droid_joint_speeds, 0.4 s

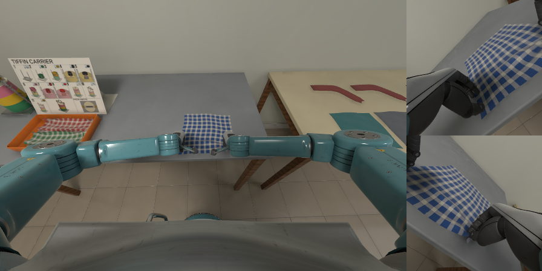R joints 64 31 -99 103 18 -71 93, 464 -112 25, 0 0 -100, 100 -4 0, 0, tips 13 48 121, 20 54 125, 4 52 124. L joints 57 31 -90 102 15 -74 87, 467 106 30, 0 0 -100, -100 -5 0, 24, tips 15 -27 124, 21 -66 126, 4 -67 125. Torso joints 346. Base. Head 0 55. Camera 127 0 611, 57 0 -82, 0 -100 0

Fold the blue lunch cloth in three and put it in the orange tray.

[0.00, 0.00, 0.00, 0.00, 0.00, 0.00, 0.00, 1.00, 0.000, 0.000, 0.000, 0.000, 0.000, 0.000, 0.000, 0.000, 0.000, -0.05, -0.03, -0.02, -0.02, -0.06, 0.00, 0.04, 0.75, 0.000, 0.000, 0.000, 0.000, 0.000, 0.000, 0.000, 0.000, 0.000, 0.000, 0.000, 0.000, 0.000, 0.00, 0.00]
